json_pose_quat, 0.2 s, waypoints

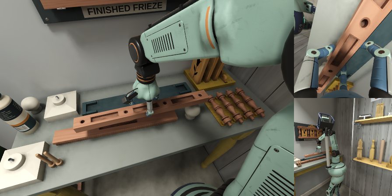R 369 94 116, -1 1 -100, 100 -1 -1, 74, tips 0 -31 149, 44 28 147, -44 28 147. Base. Head -17 49. Camera 44 188 560, 63 -19 -75, -29 -96 0
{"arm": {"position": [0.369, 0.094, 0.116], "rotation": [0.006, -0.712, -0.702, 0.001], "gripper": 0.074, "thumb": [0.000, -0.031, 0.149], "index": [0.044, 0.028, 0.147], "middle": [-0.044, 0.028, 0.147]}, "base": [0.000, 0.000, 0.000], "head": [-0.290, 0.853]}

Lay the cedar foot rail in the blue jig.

{"arm": {"position": [0.421, 0.092, 0.107], "rotation": [0.003, -0.712, -0.702, -0.001], "gripper": 0.060, "thumb": [0.000, -0.024, 0.147], "index": [0.044, 0.025, 0.147], "middle": [-0.044, 0.025, 0.147]}}
